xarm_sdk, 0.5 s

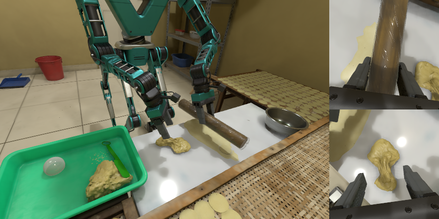R 482 -37 84, 28 35 -90, 79 -62 0, 74. L 501 150 93, 45 7 -89, 17 -99 0, 52. Camera 872 -286 485, -72 42 -55, 46 88 7
right.set_servo_cartesian([481.6, -37.0, 84.4, 179.7, -26.3, 52.1])
right.set_gripper_position(672)
left.set_servo_cartesian([501.1, 150.5, 93.3, 179.8, -27.1, 9.8])
left.set_gripper_position(472)

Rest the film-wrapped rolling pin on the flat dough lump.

right.set_servo_cartesian([444.7, -124.7, 132.8, 179.9, -29.1, 50.8])
left.set_servo_cartesian([500.9, 150.4, 94.9, 179.9, -27.3, 9.8])
left.set_gripper_position(385)
